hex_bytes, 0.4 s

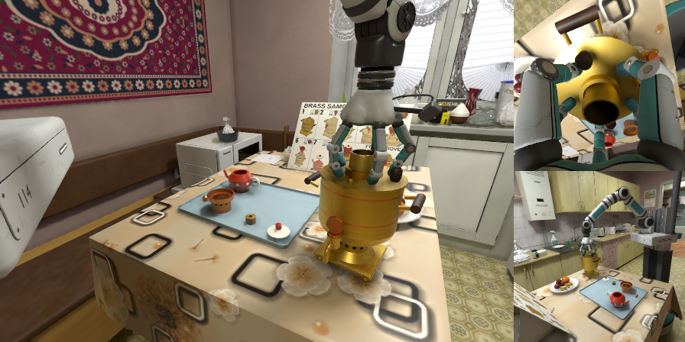R 209 166 453, 0 100 1, -92 0 39, 88, tips 0 -51 146, 49 -16 146, 31 42 146, -31 42 146, -46 -15 147. Base. Camera 1135, -1 35 94, 100 3 0

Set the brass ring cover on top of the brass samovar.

8058027BE80380A8007C080082A8007CD8137FB7D47CF7FB8167DA80082F80D804800800800
